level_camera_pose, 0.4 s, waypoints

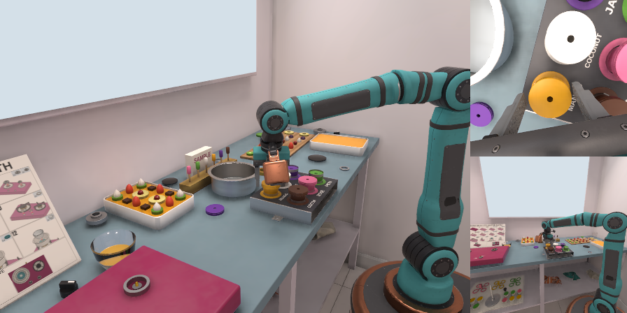R 105 440 984, 1 99 13, 100 0 -3, 71. Base. Camera 524, -1 33 94, 100 2 0
R526610496501599513600500497071 B500500500

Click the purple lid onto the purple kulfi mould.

R527608496500599514600500497071
